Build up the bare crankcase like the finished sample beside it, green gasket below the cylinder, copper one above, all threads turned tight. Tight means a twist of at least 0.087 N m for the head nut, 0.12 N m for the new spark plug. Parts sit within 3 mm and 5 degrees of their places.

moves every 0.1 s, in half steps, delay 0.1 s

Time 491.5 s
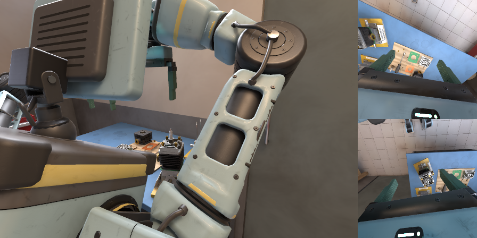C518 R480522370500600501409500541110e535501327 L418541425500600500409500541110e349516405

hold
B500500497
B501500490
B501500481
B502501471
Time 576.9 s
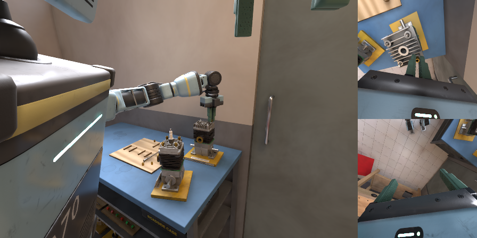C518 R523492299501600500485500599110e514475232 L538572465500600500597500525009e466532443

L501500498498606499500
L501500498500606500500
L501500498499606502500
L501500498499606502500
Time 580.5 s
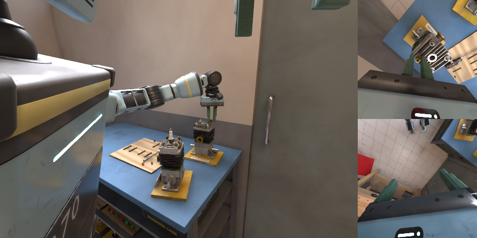C518 R523492299501600500485500599110e514474232 L539572465500600500402500479017e467535442

L500500500500394500500
L500500500501398498500
L500500500501430498500
L500500500500470500500
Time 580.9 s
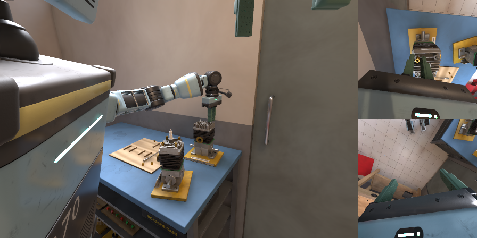C518 R523492299501600500485500599110e514475232 L539572465500600500438500421017e467535442

hold
L500500500500500500483
hold
L500502500
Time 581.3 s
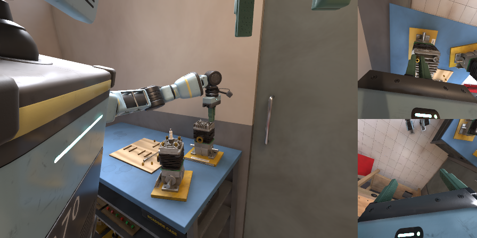C518 R523492299501600500485500599110e514475232 L539572465500600500441500419009e467535442

hold
L500502500500504500500
L500502500500536500500
L499502502500578500500
L499502502499602502500
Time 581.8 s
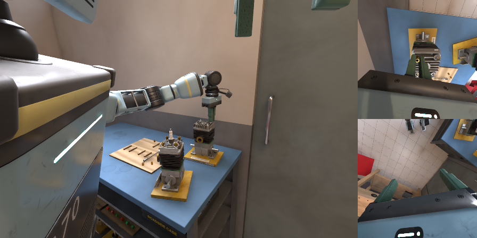C518 R523492299500600500485500599110e514475232 L539572465500600500420500440009e467535442

L499502502499606502500e499490502
L502502501500606500500
L501502503500606500500
L501502503500606500500
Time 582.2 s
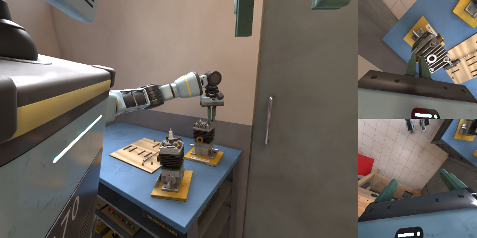C518 R523492299501600500485500599110e514475232 L538572465500600500401500516009e466534442

L502502501499606502500
L502502501499606502500
L502502501500606500500
L502502501498606499500e496490502
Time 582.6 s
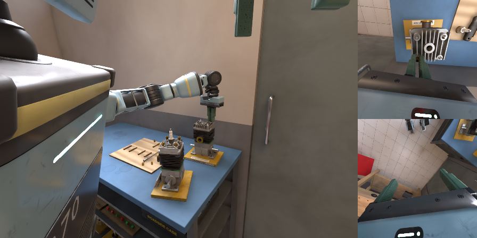C518 R523492299501600500485500599110e514475232 L538572465500600500442500582009e466534442

L503502502498606499500
L503502502500606500500
L503502499500606500500
L503502499500606500500
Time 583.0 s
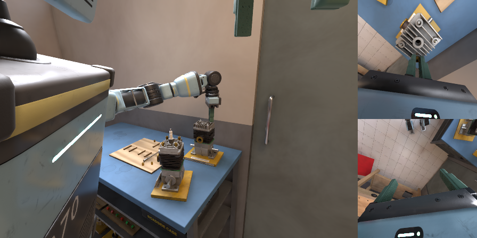C518 R523492299501600500485500599110e514475232 L538572465500600500518500598009e466532443

L503502499498606499500
L503502499498606499500
L503502499500606500500e499492502
L503502499500606500500
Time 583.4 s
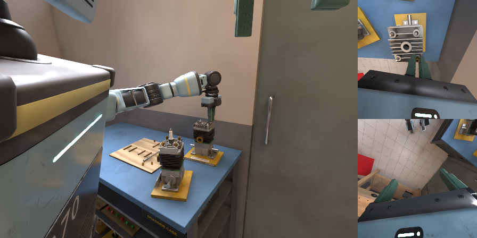C518 R523492299500600500485500599110e514475232 L538572465500600500583500555009e466532443

L504500498499606502500
L501500498499606502500
L501500498498606499500
L501500498498606499500
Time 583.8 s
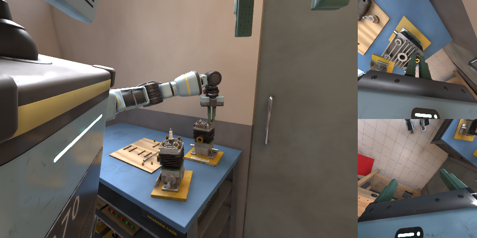C518 R523492299500600500485500599110e514475232 L539572465500600500598500479009e466531443

L501500498499606502500
L501500498499606502500e498492499
L501500498499604502500
L499500497500570500500
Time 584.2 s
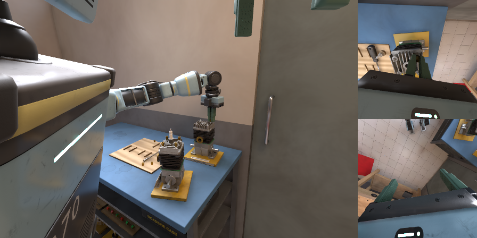C518 R523492299501600500485500599110e514475232 L539572465500600500561500421009e466530443

L498500499500528500500
hold
hold
L498500499500500500510
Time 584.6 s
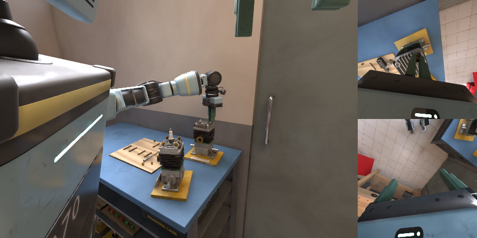C518 R523492299500600500485500599110e514475232 L539572465500600500542500409009e465530443

L498500499500500500508
L500500500
hold
L502500501500496500500
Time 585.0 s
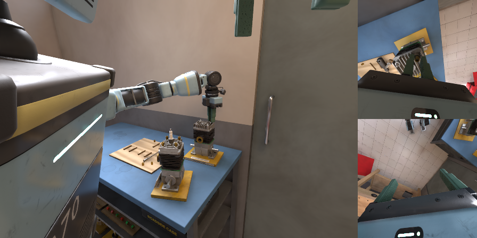C518 R523492299501600500485500599110e514475232 L539572465500600500542500409017e465530443

L500500500500462500500
L500500500500420500500
L500500500500400500500
L500500500500394500500
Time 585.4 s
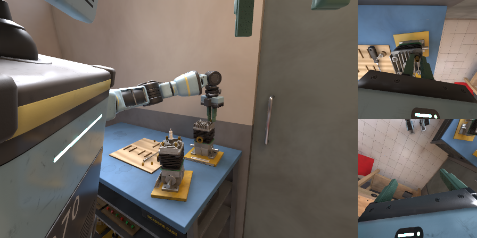C518 R523492299501600500485500599110e514475232 L539572465500600500580500440017e466531443

L500500500500394500500e500498500
L500502500500394500500
L500500500500394500500
L498500499502392501500
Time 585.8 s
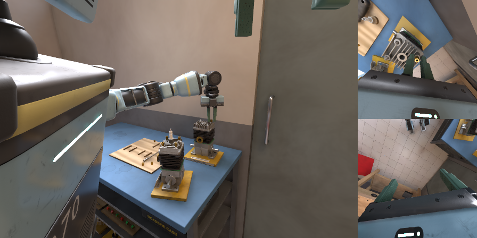C518 R523492299501600500485500599110e514474232 L539572465500600500599500516017e466531443

L500500500502392501500
L500500500500394500500
L500500500500394500500e500498500
L500500500500394500500
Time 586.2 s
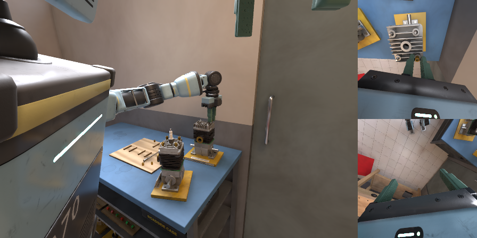C518 R523492299500600500485500599110e514475232 L539572465500600500557500582017e466532443

L500500500501392498500
L500500500502394501500
L500500500502394501500
L500500500500394500500
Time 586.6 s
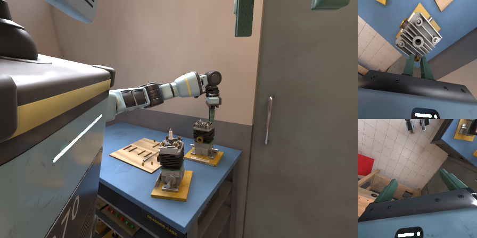C518 R523492299501600500485500599110e514474232 L539572465500600500480500598017e466533442

L500502500500394500500e497498501
L500500500500392500500
L500498500501392498500
L500500500501394498500
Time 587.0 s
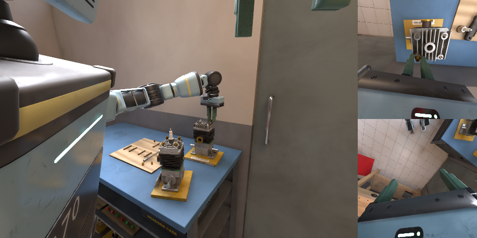C518 R523492299501600500485500599110e514475232 L539572465500600500415500553017e466533442

L500502500500394500500
L500500500500394500500
L500500500500392500500
L500500500500394500500e501500498
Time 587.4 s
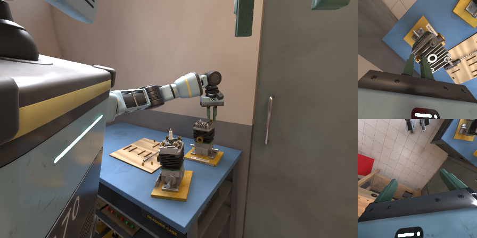C518 R523492299501600500485500599110e514475232 L539572465500600500401500486017e467534442

L500500500502394501500
L500500500502396501500
L501502498500430500500
L500500500500472500500
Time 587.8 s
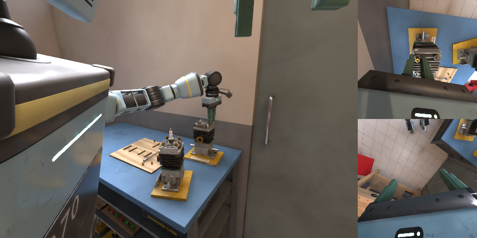C518 R523492299500600500485500599110e514474232 L539572465500600500441500419017e467535442

L500500500500494500500
L500500500500500500483
L500500500
hold
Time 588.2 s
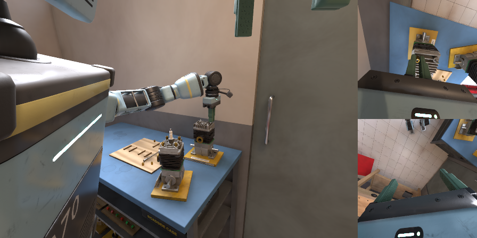C518 R523492299500600500485500599110e514474232 L539572465500600500443500418010e467535442

hold
L500500500500502500500
L500500500500536500500
L500500500500578500500
L500500500500600500500e495492504
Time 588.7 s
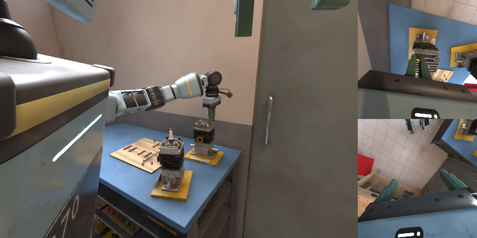C518 R523492299501600500485500599110e514474232 L539572465500600500428500430009e467535442

L500500500498606499500
L500500500498606499500
L502500501500606500500
L502500501500606500500
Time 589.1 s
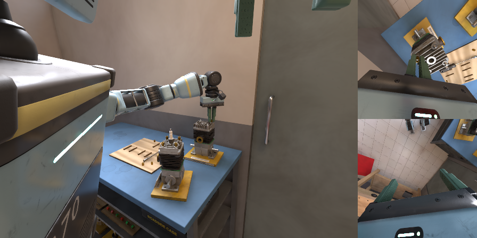C518 R523492299501600500485500599110e514475232 L538572465500600500400500502009e466534442

L502500501500606500500
L502500501499606502500e500490500
L502500501499606502500
L502500501500606500500
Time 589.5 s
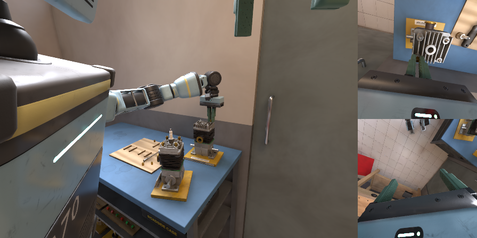C518 R523492299501600500485500599110e514474232 L538572465500600500432500573009e466533443

L502500501498606499500
L502500501498606499500
L503500499500606500500
L503500499500606500500e500492500
